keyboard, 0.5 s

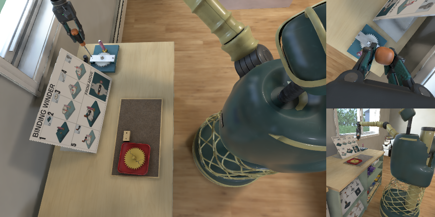R -479 702 683, 9 95 -30, -94 -2 -33, 31. Base. Camera 1668, -7 93 37, 100 8 0

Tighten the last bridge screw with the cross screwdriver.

> a3 f1 s3 q21 x8 B 0 0 -0.1
